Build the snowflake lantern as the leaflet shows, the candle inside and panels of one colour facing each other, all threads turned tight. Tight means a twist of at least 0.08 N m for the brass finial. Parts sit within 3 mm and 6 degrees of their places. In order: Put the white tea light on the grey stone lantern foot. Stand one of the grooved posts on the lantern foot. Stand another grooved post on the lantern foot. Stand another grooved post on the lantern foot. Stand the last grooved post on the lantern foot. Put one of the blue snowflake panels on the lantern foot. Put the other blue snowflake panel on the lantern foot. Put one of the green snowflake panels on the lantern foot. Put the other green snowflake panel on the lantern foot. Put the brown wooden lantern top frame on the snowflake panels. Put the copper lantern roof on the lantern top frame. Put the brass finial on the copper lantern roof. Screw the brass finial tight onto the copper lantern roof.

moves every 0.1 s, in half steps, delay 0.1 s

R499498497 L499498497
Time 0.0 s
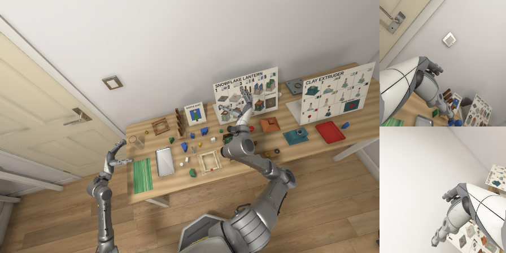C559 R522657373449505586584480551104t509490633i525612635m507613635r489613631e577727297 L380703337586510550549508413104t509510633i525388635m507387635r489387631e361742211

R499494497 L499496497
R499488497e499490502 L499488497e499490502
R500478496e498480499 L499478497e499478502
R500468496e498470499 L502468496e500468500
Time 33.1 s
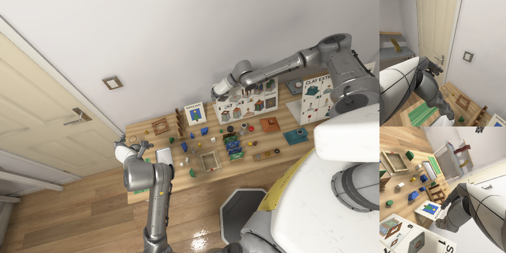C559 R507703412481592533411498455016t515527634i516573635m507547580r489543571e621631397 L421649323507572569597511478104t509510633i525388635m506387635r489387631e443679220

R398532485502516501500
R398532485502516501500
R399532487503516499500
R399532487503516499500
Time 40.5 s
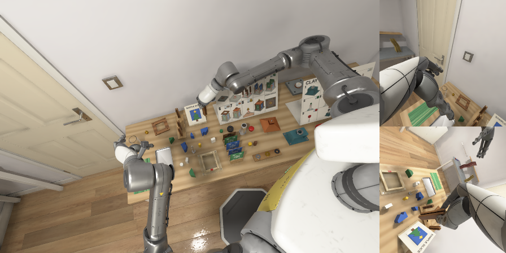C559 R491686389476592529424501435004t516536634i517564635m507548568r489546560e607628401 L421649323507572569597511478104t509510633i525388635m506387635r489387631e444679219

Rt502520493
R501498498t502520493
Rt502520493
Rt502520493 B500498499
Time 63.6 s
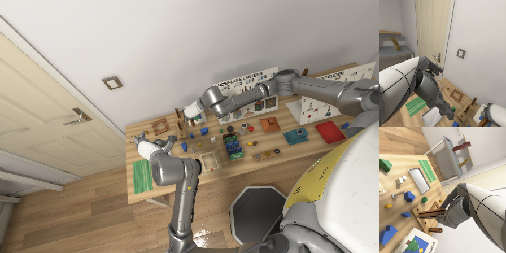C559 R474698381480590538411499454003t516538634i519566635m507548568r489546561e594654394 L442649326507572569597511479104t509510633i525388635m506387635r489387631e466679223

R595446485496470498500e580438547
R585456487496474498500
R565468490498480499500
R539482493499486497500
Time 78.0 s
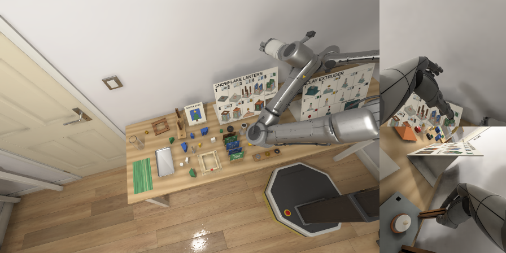C559 R648740481490591541401495488006t516536634i518568636m507548568r489546561e740661413 L584649435541572556573511433104t509510633i525388635m507387635r489387631e552679334

Rt499492500i500506500m500499503r500499503
Rt499491500i499507500m500499507r500499506
Rt499494500i499504500m500498508r500497507
Ri499500500m500499508r500498507
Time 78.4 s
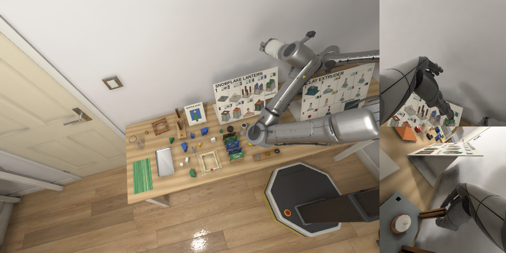C559 R648740481490591541401495488017t515528634i517575636m507547574r489544566e740661413 L584649435541572556573511433104t509510633i525388635m507387635r489387631e552679334

hold
Rr500500503
Rm499501502
R502498496
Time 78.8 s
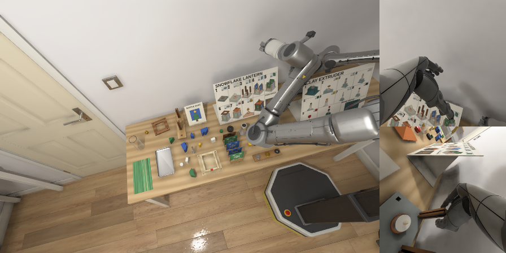C559 R648740481490591541401495488016t515527634i517574636m507546579r489543571e740661413 L584649435541572556573511433104t509510633i525388635m507387635r489387631e552679334

hold
hold
R502474492
R505448485
R508426475499498502500
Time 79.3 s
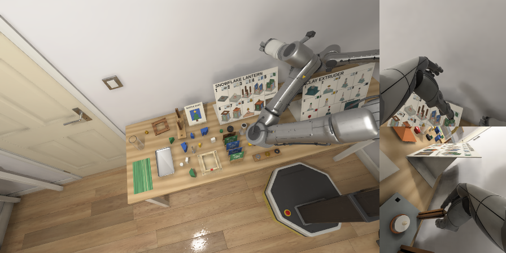C559 R648737480490591541401495488017t515527634i517574636m506547580r489543571e741661413 L584649435541572556573511432104t509510633i525388635m506387635r489387631e552679334

R510416467
R510408458500500500500
R512406450
R514404445
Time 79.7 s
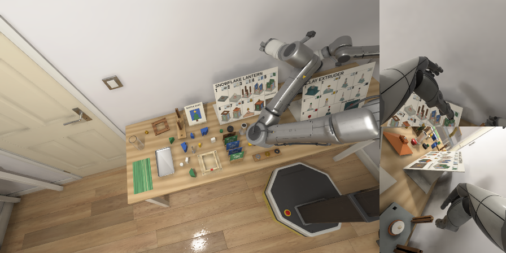C559 R650719473490591541401494487017t515527634i517574636m506547580r489543571e752658413 L584649435541572556573511432104t509510633i525388635m506387635r489387631e552679334

R514404445
R512406445
R512414450
R509430460
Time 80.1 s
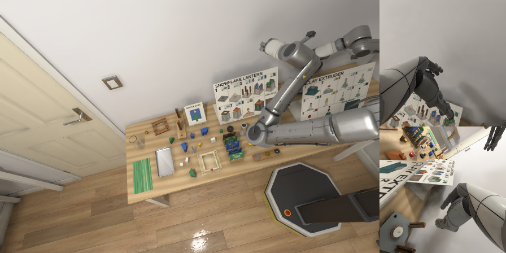C559 R653699461489590541401494487017t515527634i517574636m506547580r489543571e763652412 L584649435541572556573511432104t509510633i525388635m507387635r489387631e552679334

R505450471
R504474484
hold
R501498498
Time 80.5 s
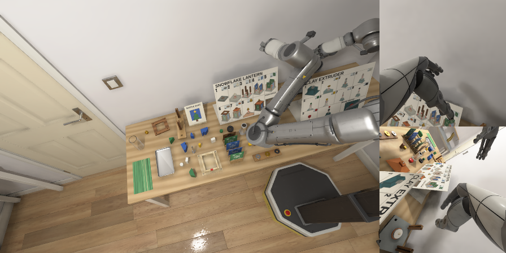C559 R654691456489591541401494487017t515527634i517574636m506547580r489543571e766648412 L584649435541572556573511433104t509510633i525388635m506387635r489387631e552679334

hold
hold
B502505506
B505513516
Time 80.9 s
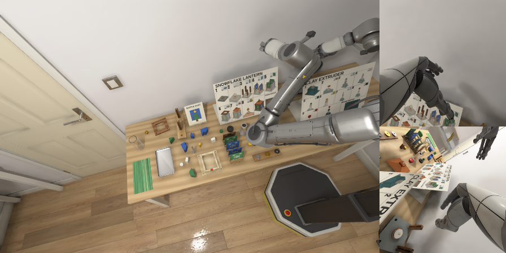C559 R654691457489591541401494487017t515527634i517574636m506547580r489543571e766648413 L584649435541572556573511433104t509510633i525388635m507387635r489387631e552679334

B509522527
B512531538
B514540549
B516548558
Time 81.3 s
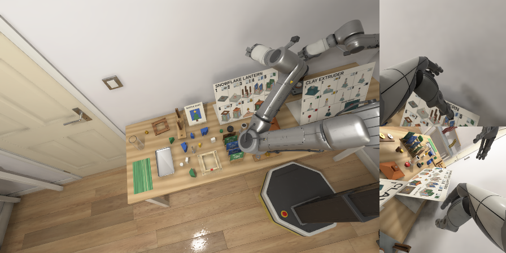C559 R629691456485591539403494478017t515527634i517574636m506547580r489543571e748648420 L562649428535573559579511440104t509510633i525388635m507387635r489387631e541679326

B519553566
B520558571
B521562576
B521565579
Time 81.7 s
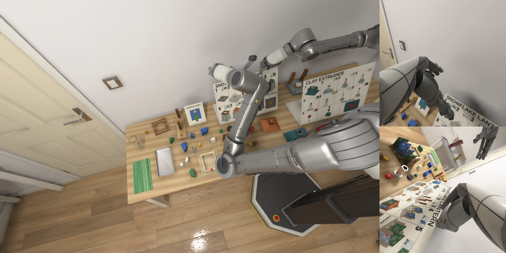C559 R566691443477591535410494457017t515527634i517574636m506547580r489543571e687648436 L507649400521572566591511459104t509510633i525388635m507387635r489387631e508679294

B521566581
B521565580
B521563577
B521560573
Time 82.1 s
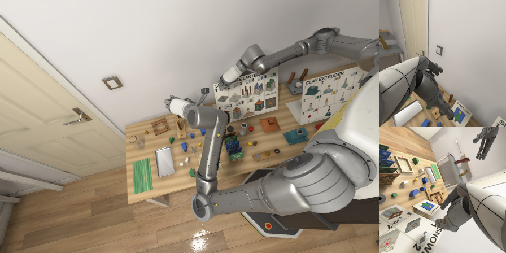C559 R513691418471591530421495439017t515527634i517574636m506547580r489543571e640648438 L464650364507572569597511479104t509510633i525388635m506387635r489387631e490679266

B519555567
B517548559
B515541551
B512533541
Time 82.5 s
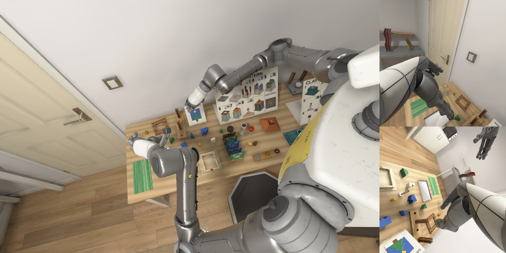C559 R466691383465591523435495424017t515527634i517574636m506547580r489543571e580648427 L429650320493572569599511499104t509510633i525388635m506387635r489387631e474679225

B509524530
B505515518
hold
hold
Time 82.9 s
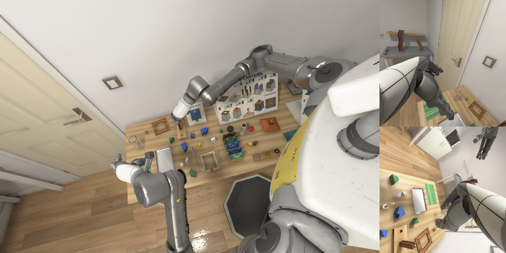C559 R454691371464591521440495420017t515527634i517574636m506547580r489543571e565648422 L421649306488572568599511505104t509510633i525388635m506387635r489387631e471679214

R504498504500502500500 B500500500
R499502506498508499500
R494508508495516497500
R492512516493526496500
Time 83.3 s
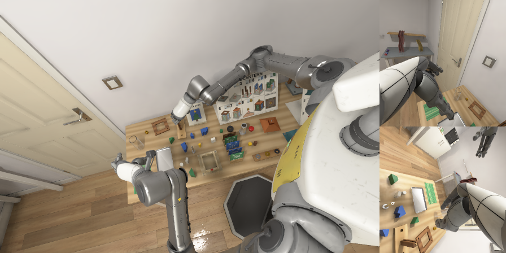C559 R454692373466592521435494424017t515527634i517574636m506547580r489543571e565650421 L421649307488572568599511505104t509510633i525388635m506387635r489387631e471679213

R495514522492534498500
R496514530490536497500
R496516530491536496500
R495516529490536497500
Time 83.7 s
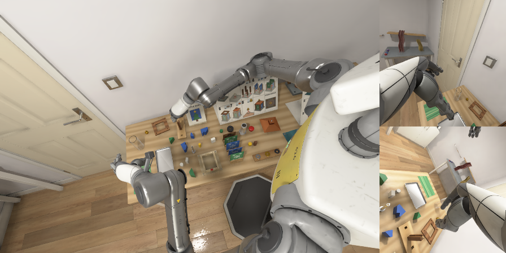C559 R453695378473594522420491441017t515527634i517574636m506547580r489543571e566655418 L421649306488572568599511505104t509510633i525388635m506387635r489387631e471679213

R494518530492538498500
R493516528492538498500
R495516529490536497500
R495516529490536497500
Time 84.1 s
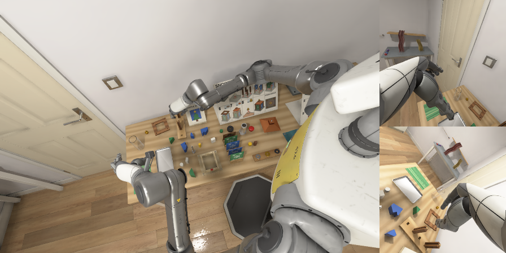C559 R451699384482596521407490465017t515527634i517574636m506547580r489543571e566662414 L421649307488572568599511505104t509510633i525388635m507387635r489387631e471679213

R494516530491538500500
R494516530491538500500
R496516530491536500500
R496516530491536500500
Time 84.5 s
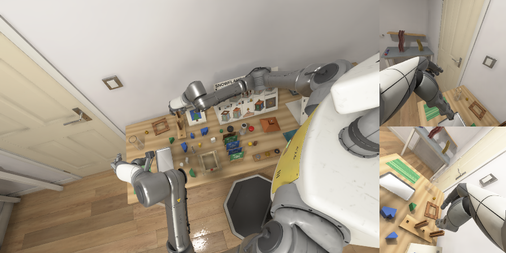C559 R450703392489598517401490496017t515527634i517574636m506547580r489543571e565670407 L421649307488572568599511505104t509510633i525388635m507387635r489387631e471679213

R495516529490536502500
R494516530490536502500
R495516531490538502500
R496516530491538500500
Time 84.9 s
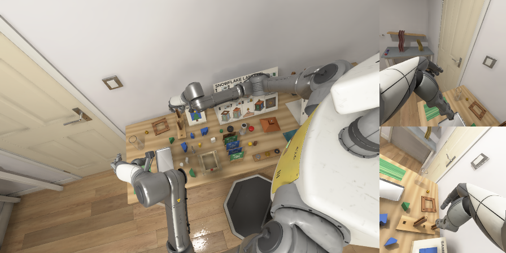C559 R449706398492599512403490520017t515527634i517574636m506547580r489543571e564673403 L421649307488572568599511505104t509510633i525388635m506387635r489387631e471679213

R496516530492536503500
R495516529492536503500
R496518530492536503500
R495516531494536504500e479508478
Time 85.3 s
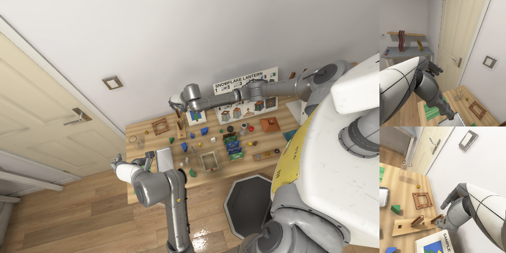C559 R447711404494600506412492547017t515527634i517574636m506547580r489543571e561677397 L421649307488572568599511505104t509510633i525388635m507387635r489387631e471679213

R496516530493538505500e479506478
R496514530493538505500
R496516530493536505500
R496516530493536505500
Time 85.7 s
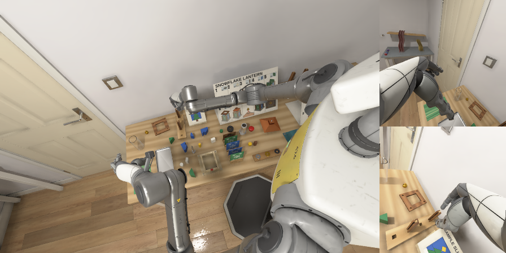C559 R446714411492600502428493569017t515527634i517574636m506547580r489543571e558679393 L421649307488572568599511505104t509510633i525388635m506387635r489387631e471679213

R496516530493538505500
R496516530493536505500
R496516530493536505500
R497516528494538508500
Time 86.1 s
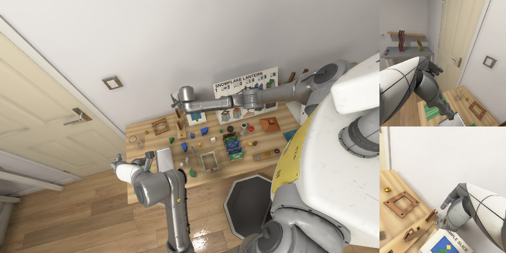C559 R445719418487599498453496588017t515527634i517574636m506547580r489543571e552681386 L421649307488572568599511505104t509510633i525388635m507387635r489387631e471679213

R497516528494538508500
R497516528495536506500
R498514526495532506500
R498510521495526506500
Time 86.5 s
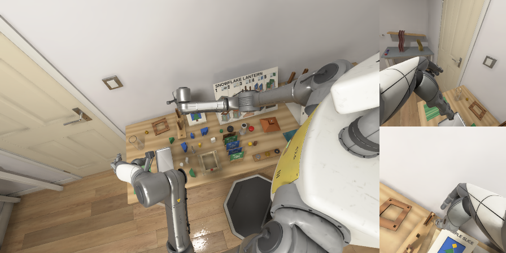C559 R443723424482598497478499597017t515527634i517574636m506547580r489543571e546680382 L421649306488572568599511505104t509510633i525388635m506387635r489387631e471679213

R500506513497518505500
R501502507499510502500
hold
hold
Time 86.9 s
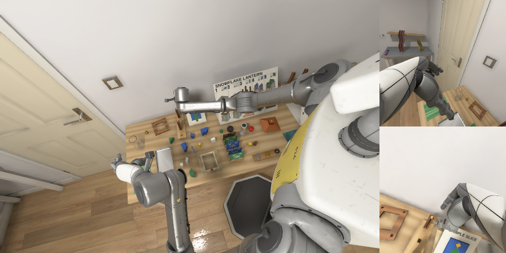C559 R443724426479598496486501599017t515527634i517574636m506547580r489543571e544679381 L421649307488572568599511505104t509510633i525388635m506387635r489387631e471679213

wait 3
R504498502
hold
hold
R502498501
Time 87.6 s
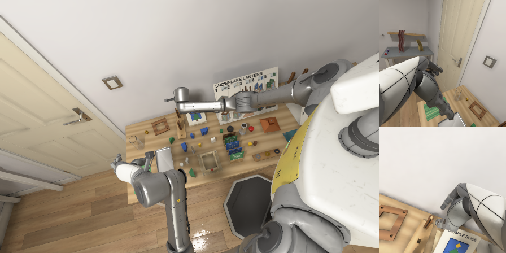C559 R443724426479598497486500599017t515527634i517574636m506547580r489543571e544679381 L421649306488572568599511505104t509510633i525388635m506387635r489387631e471679213

hold
R501500498
R497518496
R489538495
R485554495e475490487
R485558495e473488487
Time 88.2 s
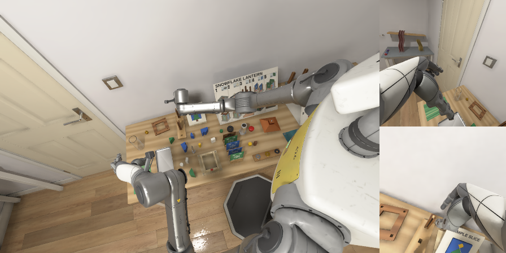C559 R441730425480598496486501599017t515527634i517574636m506547580r489543571e541678379 L421649306488572568599511505104t509510633i525388635m506387635r489387631e471679213

R491548496
R497534496
R501516498
hold
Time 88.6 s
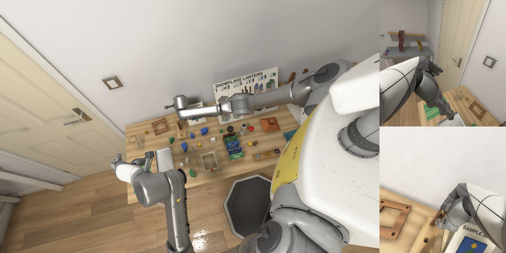C559 R439739425480598497486501599017t515527634i517574636m506547580r489543571e538677377 L421649307488572568599511505104t509510633i525388635m507387635r489387631e471679213

hold
Rt500502500i499497500
Rt501505500i500494500
Rt501505500i500494500
Rt501505500i501493500
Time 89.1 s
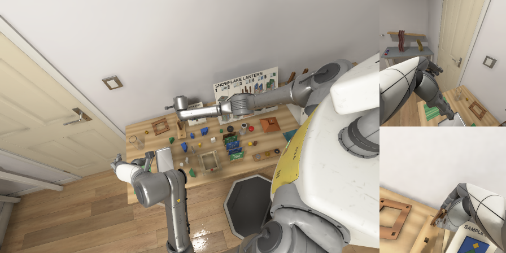C559 R439740425479598497486500599014t515529634i516572636m506547580r489543571e538677377 L421649306488572568599511505104t509510633i525388635m506387635r489387631e471679213

Rt501504500i501493500
Rt501504500i501493500
Rt500501500i500497499
Rt501509497i501491496m500500499r500500499
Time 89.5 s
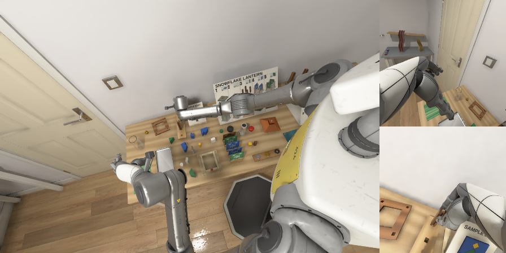C559 R439740425479598497486500599006t516534635i517565637m506547580r489543571e538677377 L421649306488572568599511505104t509510633i525388635m506387635r489387631e471679213

Rt501517494i502483493m501500496r500500497
Rt502522492i503479492
R503498499t502521492r500500497
Rt502521493m500500497r500500497
